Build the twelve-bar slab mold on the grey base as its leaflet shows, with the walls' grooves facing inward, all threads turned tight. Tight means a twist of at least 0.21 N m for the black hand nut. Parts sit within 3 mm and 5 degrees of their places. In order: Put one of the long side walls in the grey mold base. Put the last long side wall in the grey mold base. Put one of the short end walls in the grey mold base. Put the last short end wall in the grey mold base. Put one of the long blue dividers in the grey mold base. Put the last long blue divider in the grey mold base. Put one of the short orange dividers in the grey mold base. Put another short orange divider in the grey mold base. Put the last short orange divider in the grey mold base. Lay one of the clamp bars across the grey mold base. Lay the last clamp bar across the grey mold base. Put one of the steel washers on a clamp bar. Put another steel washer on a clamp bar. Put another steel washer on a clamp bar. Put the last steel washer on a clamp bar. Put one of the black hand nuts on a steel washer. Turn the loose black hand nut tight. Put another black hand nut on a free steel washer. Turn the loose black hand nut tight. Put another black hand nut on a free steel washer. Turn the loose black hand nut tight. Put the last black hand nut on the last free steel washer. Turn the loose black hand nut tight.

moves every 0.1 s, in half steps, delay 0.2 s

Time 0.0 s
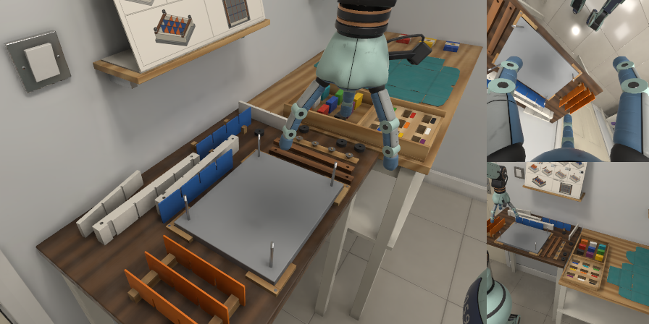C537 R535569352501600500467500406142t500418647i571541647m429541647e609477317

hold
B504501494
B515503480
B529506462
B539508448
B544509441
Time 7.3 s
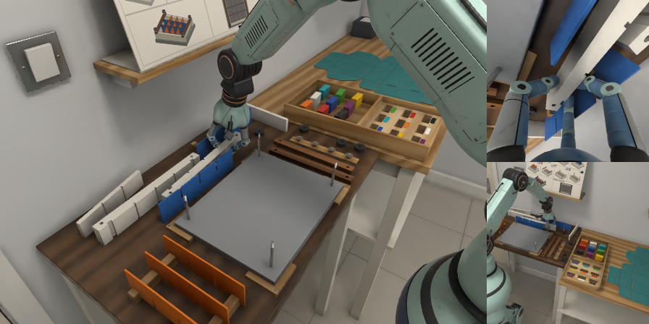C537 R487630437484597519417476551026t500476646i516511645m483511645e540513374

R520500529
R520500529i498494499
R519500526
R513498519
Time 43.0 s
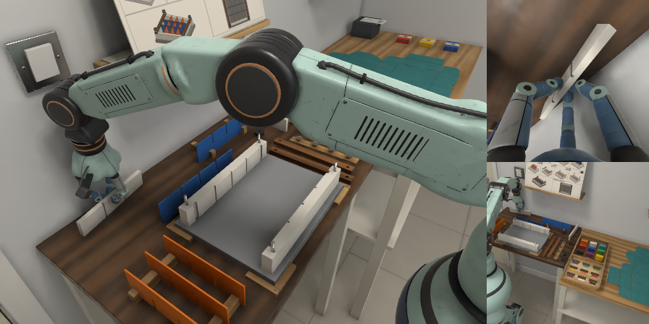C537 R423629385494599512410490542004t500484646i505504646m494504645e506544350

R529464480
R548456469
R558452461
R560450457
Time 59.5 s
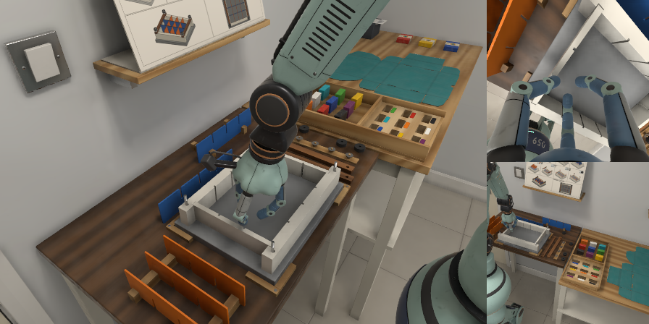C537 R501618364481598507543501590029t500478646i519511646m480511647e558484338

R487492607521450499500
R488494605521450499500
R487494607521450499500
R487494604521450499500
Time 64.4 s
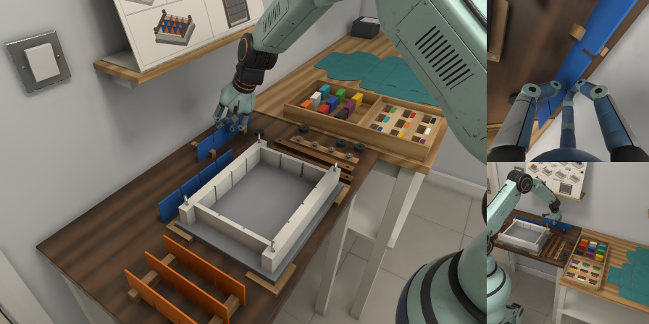C537 R486624449466592522425460552000t500489646i506503646m495503646e545514378

R510456465496500494500
R516444443493500490500
R521434426491500487500
R524432416489500486500
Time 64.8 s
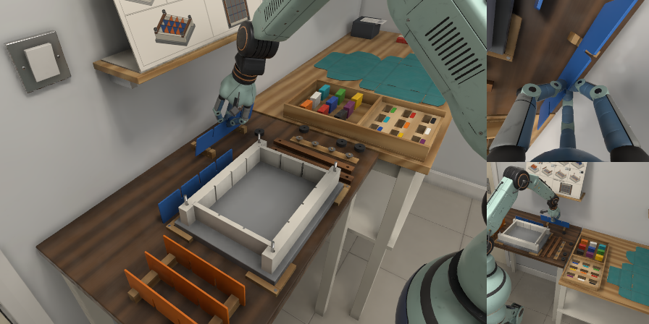C537 R487616444469593521424463553000t500490646i506503645m495502646e547508374

R525436410489500486500
R527448404488500483500
R529464401487500481500
R529486396487498481500
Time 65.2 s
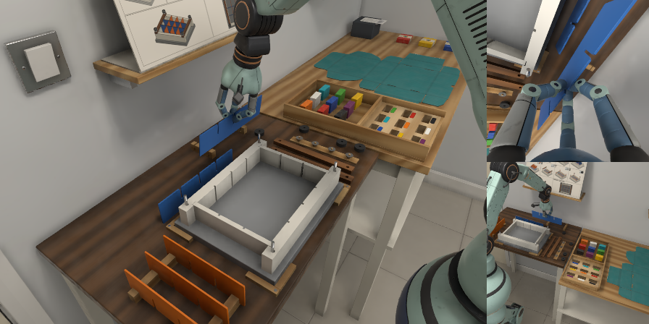C537 R492602425478597514421474555000t500490646i506503645m495502646e552496361

R528508398486498482500
R528526398486500482500
R526536406488500483500
R521536428491500487500
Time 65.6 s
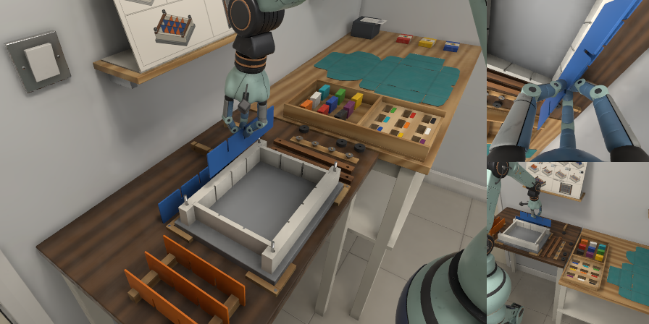C537 R499600403491599505418489556000t500490646i506503645m495502646e556489351

R513530453493500490500
R506518478495500496500
R503506495
R503500499498500499500
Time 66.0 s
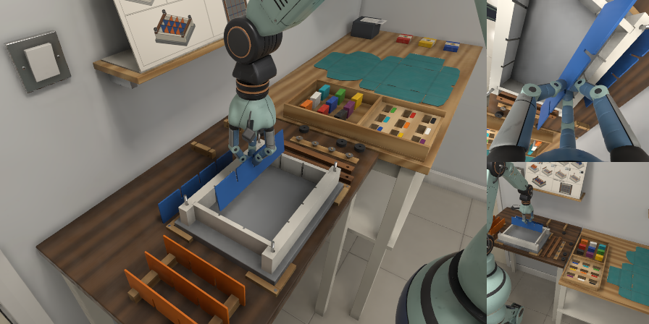C537 R503607389500600500417500556000t500490646i506503645m495502646e555488347

hold
hold
R499500502504500506500
R500500500509498513500
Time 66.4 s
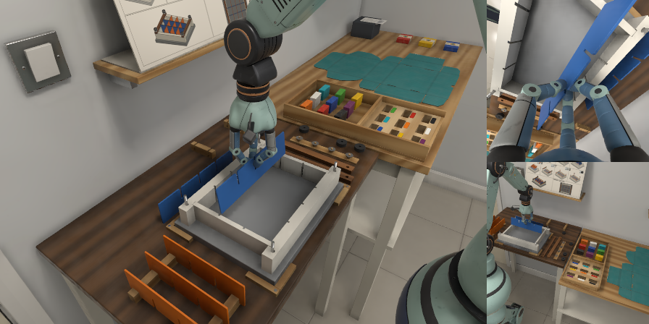C537 R504608388500600499417500556000t500490646i506503645m495502646e555488347

R503500499511498514500
R503500499509500513500
R500500500507500510500
hold
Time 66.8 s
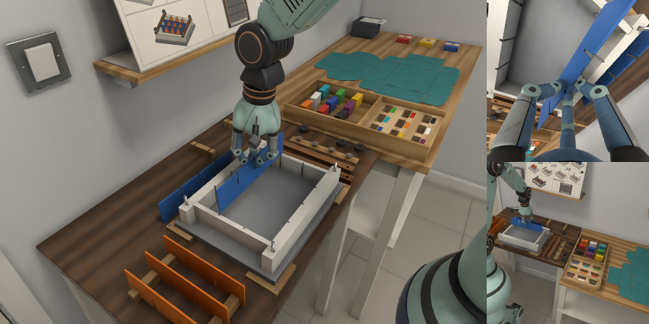C537 R503608389492600505417490555000t500490646i506503645m495502646e557486345

R500500500
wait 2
R500502500
R500506500499500497500
R500508500
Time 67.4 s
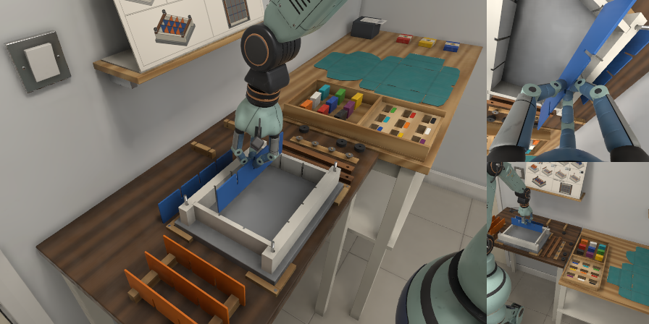C537 R503608389489599507418486555000t500490646i506503645m495502646e559486344

R500506500
R500504500
R499504502
R500504500
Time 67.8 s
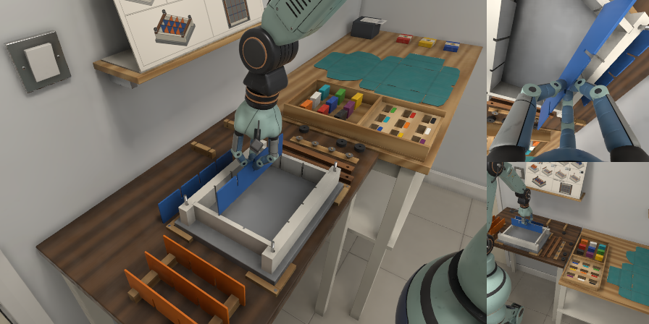C537 R503609389490599507418488555000t500490646i506503645m495502646e558486345

hold
R503500499
R503500499
R500502500
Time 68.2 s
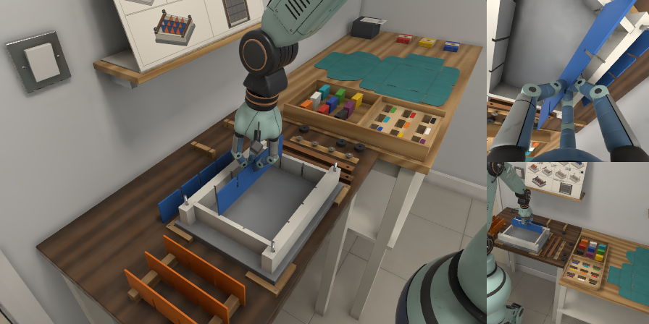C537 R503610389490599507417488555000t500490646i506503645m495502646e557486345

hold
R497502501
R500502500
R500502500
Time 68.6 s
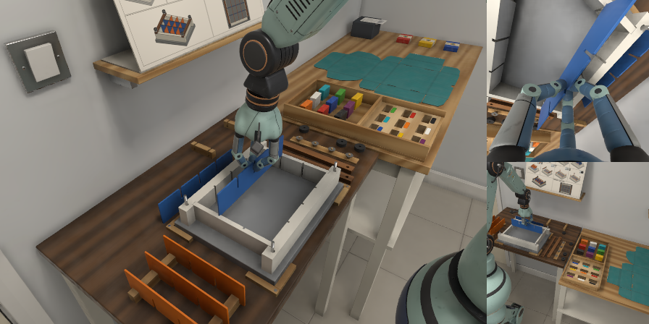C537 R504610389490599507418488555000t500490646i506503645m495502646e557486345

hold
R500500500
hold
R500502500
R500518500
R500534500
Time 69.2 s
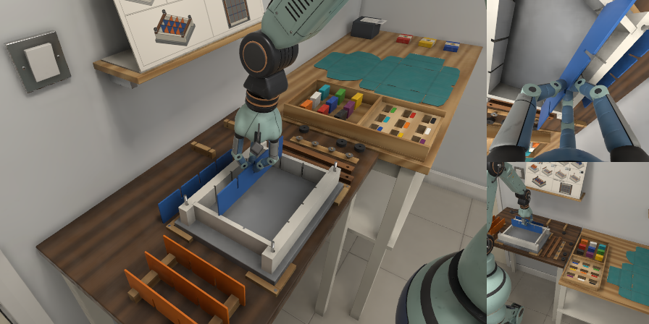C537 R503611389490599507418488555000t500490646i506503645m495502646e557487346

R500540500498502499500
R500536500
R500526500
R500516500
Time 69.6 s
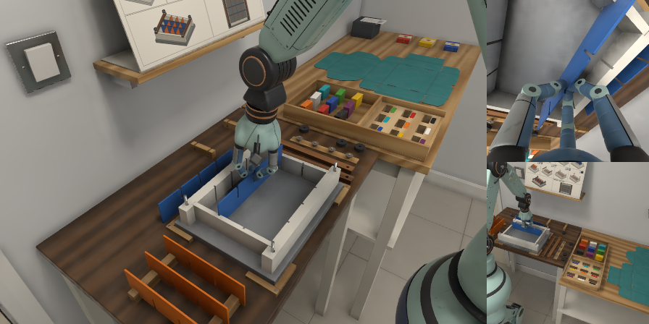C537 R503618389490599506418488556000t500490646i506503645m495502646e554489348

R500508500
hold
hold
Rt500511494i487493491m515492490
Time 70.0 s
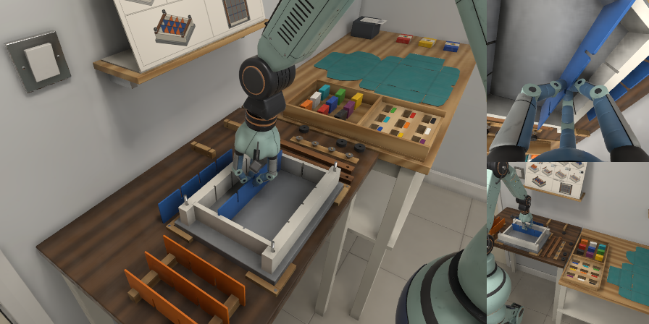C537 R503621389490599506418488556000t500490646i506503645m495502646e552491350

Rt500501500i499500500m501500500
Rt500498500i502501500m498501500
Rt500496500i503502500m496502500
Rt500494499i506503499m492504499
Rt500493500i506503500
Rt500497500i505503501m494504500
Rt500501501
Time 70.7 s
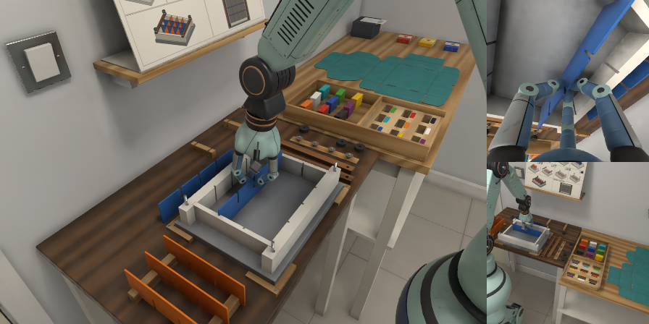C537 R503621389490599506418488556007t500485646i509505646m492505646e552491350

R500488500
R500466500
R492450503
R477446507499500497500
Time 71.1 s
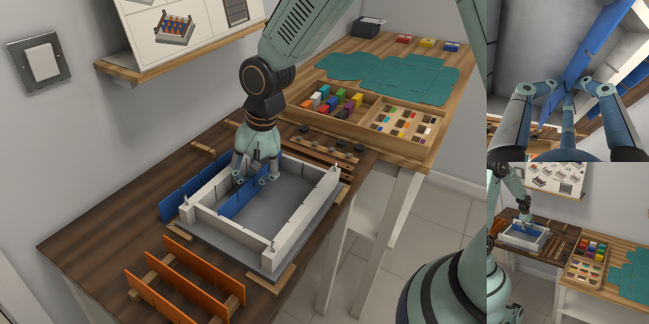C537 R503620389490599506418488556017t500483647i514508646m486508646e552490350

R450462512
R418494519497502496500
R400518526497504496500
R396526529496504498500
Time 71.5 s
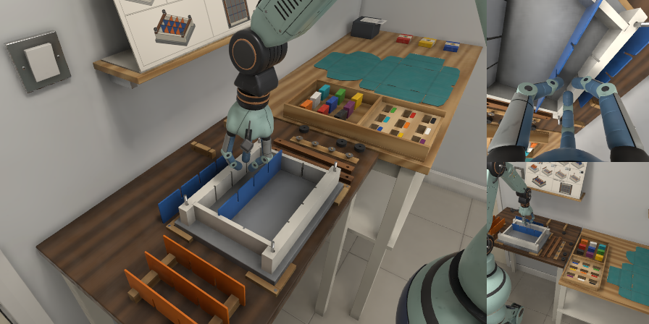C537 R498610390491599506418489556016t500484647i514508646m486509646e554489347

R412526523496502498500
R438524515
R464518510
R487508505
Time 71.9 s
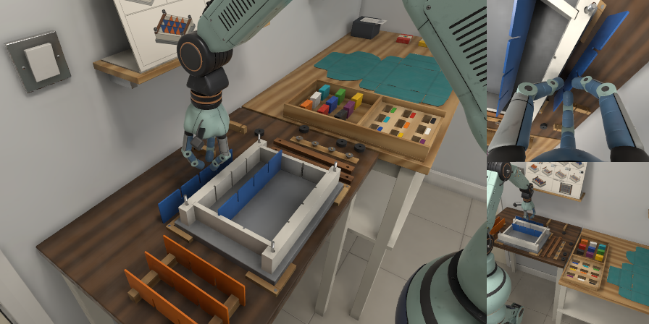C537 R477614396494600503419494558016t500484647i514508646m486509646e539501355

hold
R500500500
hold
R500510500
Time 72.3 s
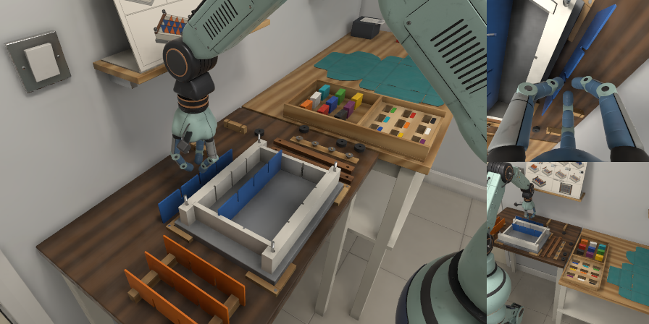C537 R472617397494600503419493558016t500484647i514508646m486509646e535504356

R499528502
R499538502
R499538502
R500526500
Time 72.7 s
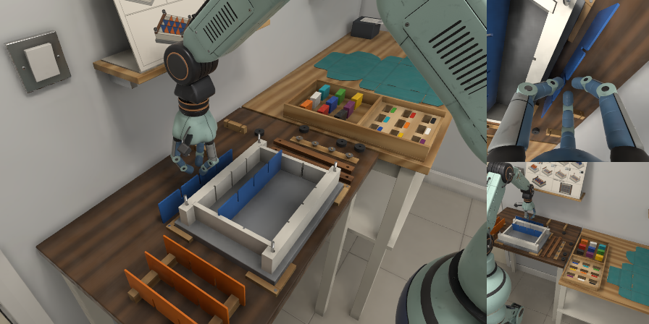C537 R472620397494600503419493558016t500484647i514508646m486509646e534505357

R500512500
hold
hold
hold
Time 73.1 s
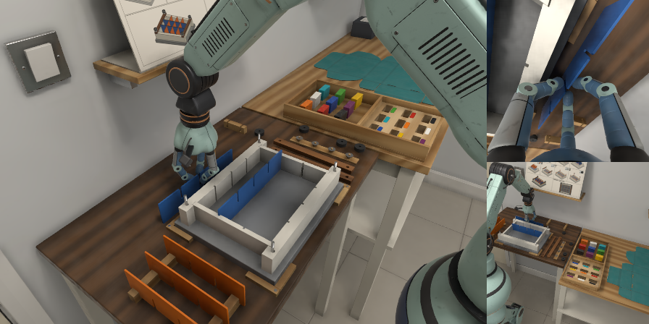C537 R472625397494600503419493558016t500484647i514508646m486509646e532508358

Rt500505500i496498500m504497500
hold
Rt500505500
Rt500505500i496497500m504497500
Rt500505500i496497500m504498500
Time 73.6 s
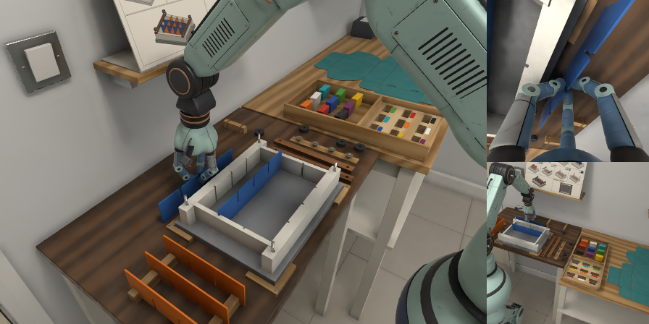C537 R472625397494600503419493558009t500488647i511506647m489507647e532508358

Rt500500499i495497500m502499500
Ri494496499m500500499
Rt500507497i494496496m506496497
Rt500516493i485490489m516490490
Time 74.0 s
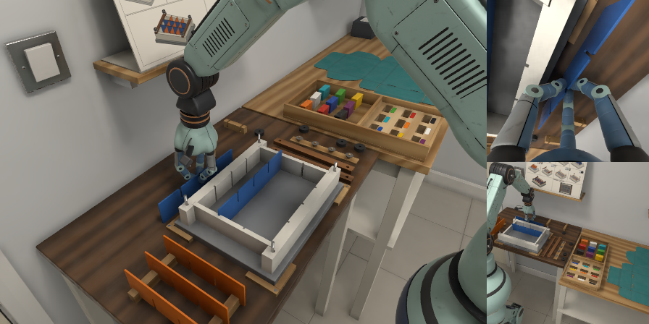C537 R472625397494600503419493558005t500489647i508506648m491506647e533508358

Rt500524487i477486480m525485481
R500494500t500524485i474484477m525484479
R500484500
R500472500t500522486i476484479
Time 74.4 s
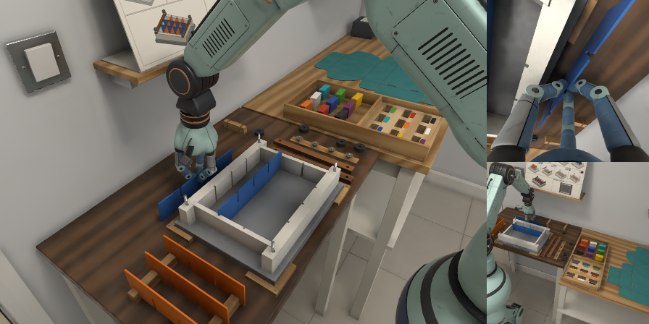C537 R472625397494600503419493558000t500492647i505505646m494505645e532508358

R502460501
R504444500
R512432497498500499500
R527422495497500496500
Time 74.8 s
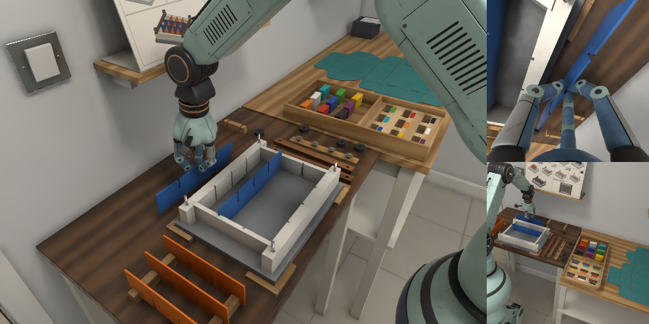C537 R472618397494600503419493558000t500492646i505505646m494505645e535505357

R547418493
R568430483497498496500
R586454472496498494500
R594484465
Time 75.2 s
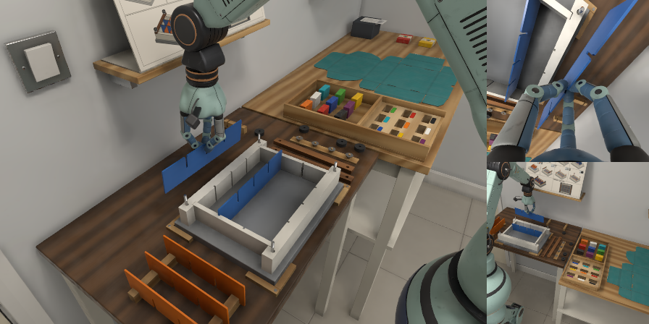C537 R480601396495600502419495558000t500492646i505505646m494505645e543497352

R595510458498498495500
R594528456
R590534458497500496500
R574532464497500496500
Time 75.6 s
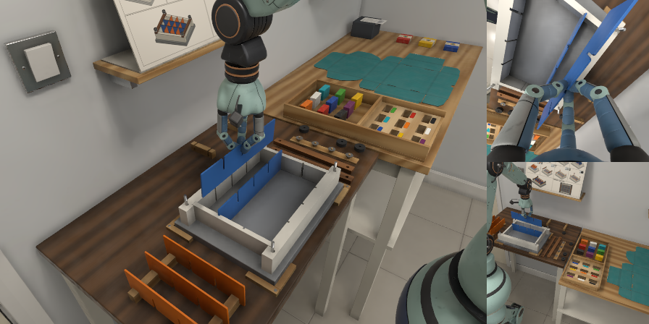C537 R500600387498600500418498557000t500492646i505505646m494505645e556487345

R552530474
R528522487
R511510496
R503502499
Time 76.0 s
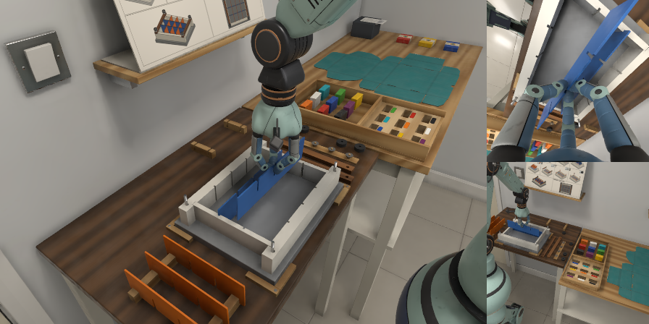C537 R515607380499600499418500557000t500492646i505505646m494505645e563483341

Rt500523485i477484480
hold
R500502500497498496500
R503508499496494494500
R503510499496494494500
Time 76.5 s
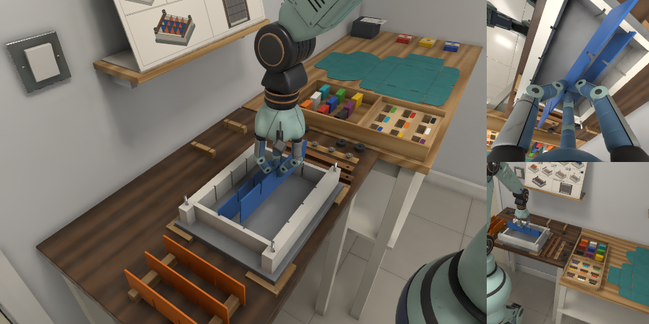C537 R516607380500600499418500557000t500492646i505505646m494505645e563483341

R501508498
R498506499
hold
R499502502
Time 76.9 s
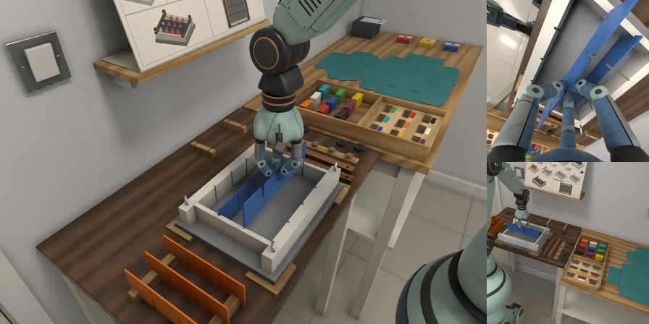C537 R516609380503600497416504554000t500492646i505505646m494505645e561484343

R502502501i477485481
R503502499
hold
R501502498i476484479
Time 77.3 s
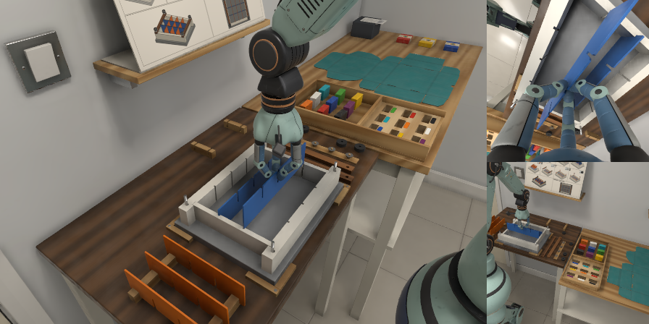C537 R516610380503600497416504554000t500492646i505505646m494505645e560485343

R500502500
hold
R500502500
R500504500
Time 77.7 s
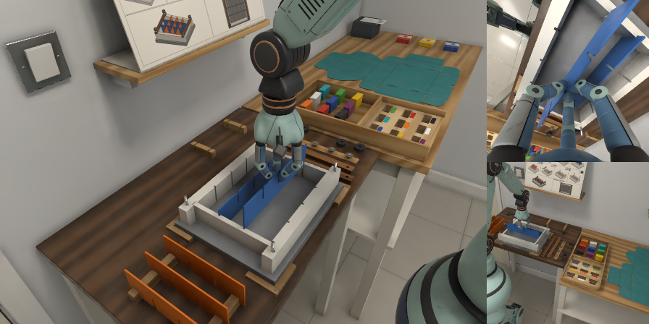C537 R516610380503600497416504554000t500492646i505505646m494505645e560485343

hold
hold
hold
R500518500
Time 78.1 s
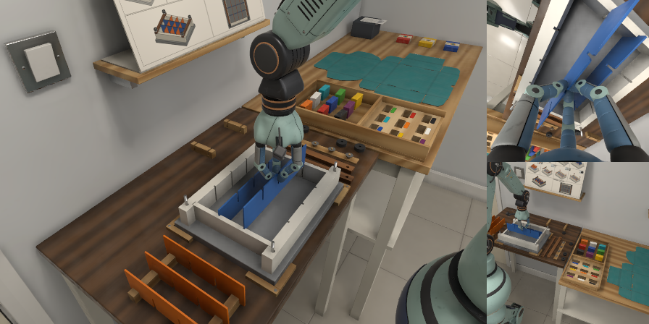C537 R516611380503600497416504554000t500492646i505505646m494505645e560485343

R500536500
R498540499
R500534500502500501500
R501526498
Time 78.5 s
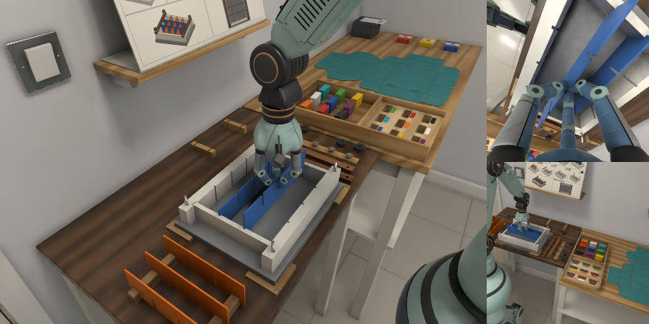C537 R516616380503600497416505554000t500492646i505505646m494505645e558486345

R501516498
R500508500
hold
hold
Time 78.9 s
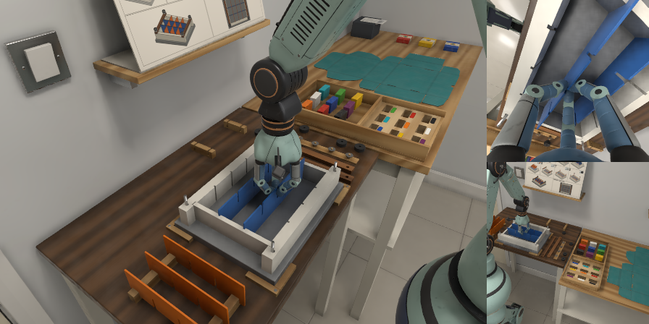C537 R516621379503600498416504554000t500492646i505505646m494505645e555488348

Rt500512493i487491491m513492491
Rt500500501i499500500m501500500
Rt500498500i502501500m498501500
Rt500496500i503502500m497502500
Rt500492499i508503500m493503500
Rt500491499i508503500
Rt500494500i507502500m494502501
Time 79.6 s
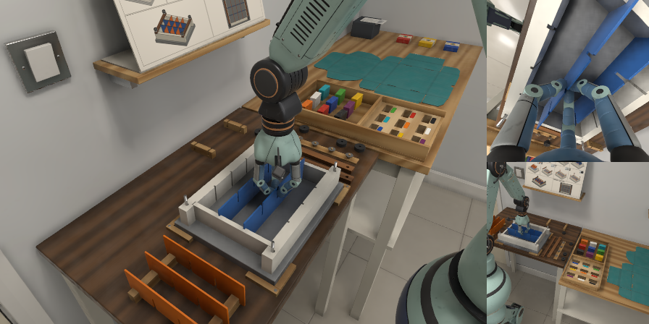C537 R516621380503600498416504554004t500489647i507507646m492506646e555489348

Rt500498500
R500486500
R500464500t500501500
R492454489500488500500m499500500
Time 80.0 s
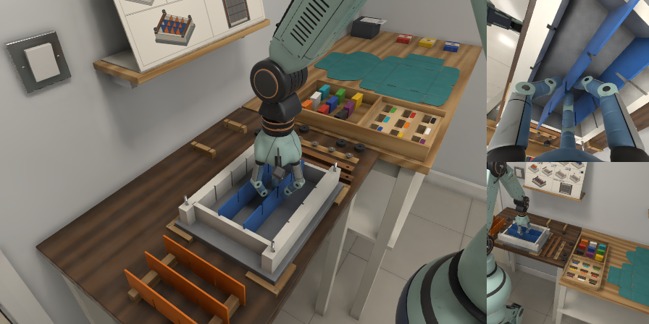C537 R516621380503600498416504554019t500481646i514509646m486509646e554489348

R477458469499468502500
R460474453499452502500
R450490441499442502500
R447502438499438502500
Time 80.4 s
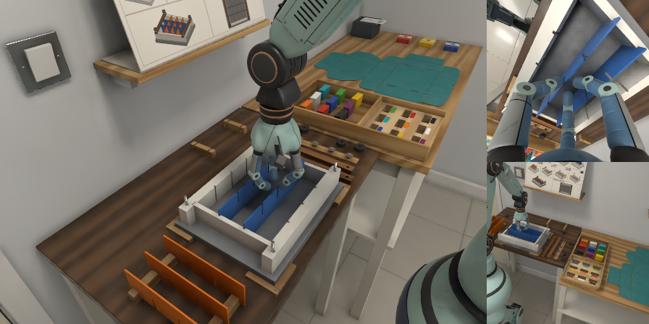C537 R514612377502600498410503544019t500482646i515509646m485509646e559485343

R448504436499436502500
R448504436498434504500
R448504436498434504500
R446504435498434504500
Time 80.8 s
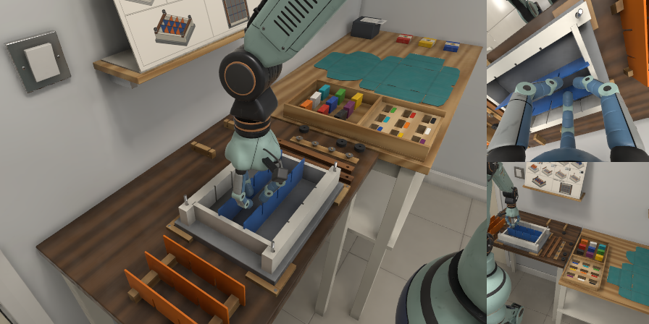C537 R503612363502600499400502499019t500482646i515509646m485509646e555486339

R446504435499436502500
R448504436499438502500
R450504437498436504500
R457506447498444504500
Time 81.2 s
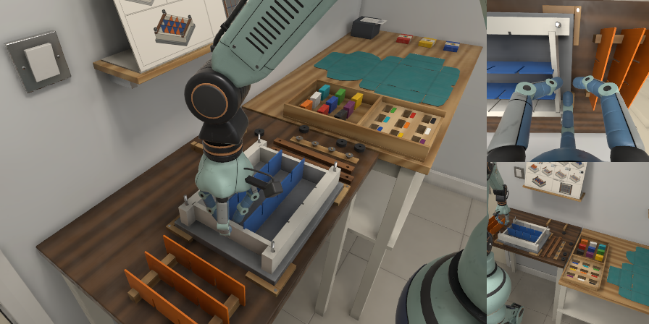C537 R491612349501600499413501451019t500482646i515509646m485509646e549488335

R468512461499460502500
R482512478499478502500
R493506492499492502500
hold
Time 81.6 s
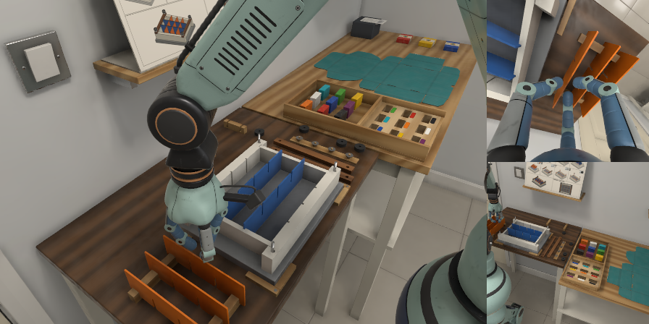C537 R481614338500600499440499420019t500482646i515509646m485509646e543490332

hold
R500500500500500500500
R500502500
R499516502501500498500
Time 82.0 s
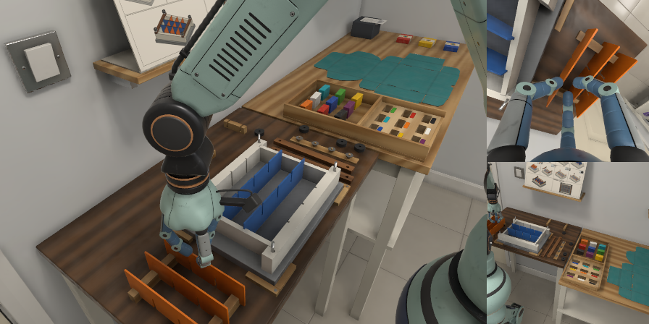C537 R480615337500600499443499418019t500482646i515509646m485509646e542491331

R500532504502500496500
R499538502
R500532500
R502518501
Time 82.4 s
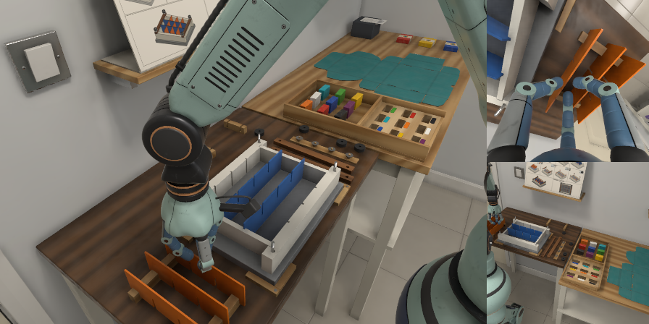C537 R480619337501600499443500418019t500482646i515509646m485509646e539493332

hold
R500500500
hold
Rt500505500i497498500m504498500
hold
Ri497498500m504498500
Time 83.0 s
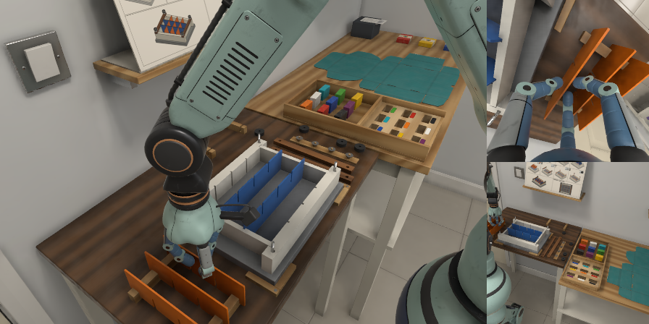C537 R480623337501600500443500418019t500482646i515509646m485509646e537495332

Rt500505500i496497500m504497500
Rt500504500m504497500
Rt500505500i496498500m504497500
Rt500499500i496497500m500499500
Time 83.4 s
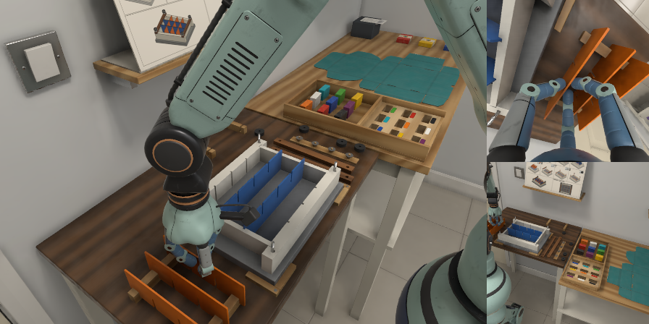C537 R480623337501600500443500418010t500488646i512507646m489507647e537495332

Ri496497500
Rt500499499i495497499m499500499
Ri495497499
Rt500510496i490494494m511494494
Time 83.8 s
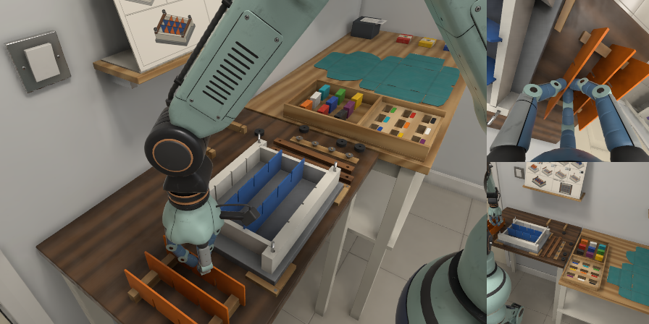C537 R480623337501600500443500418006t500488647i509505647m490506647e537495332

Rt500518491i481488486m521488487
Rt500523486i475485478m527485479
R500490500i476485478
R500476500
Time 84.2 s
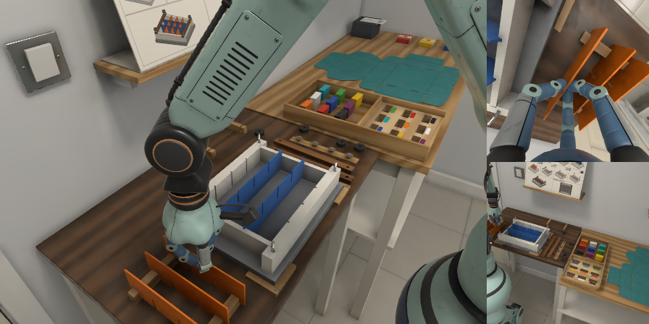C537 R480623337501600500443500418000t500490646i505504646m493504645e537495332

R501460498t500521487i476485479
R501446498
R500440500
R501438503
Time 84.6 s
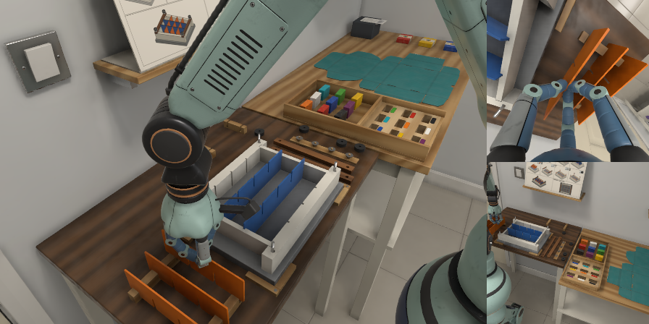C537 R480618337501600500443500418000t500491646i504504646m494504645e540492332

R505434509
R512436521
R532456550
R549478578
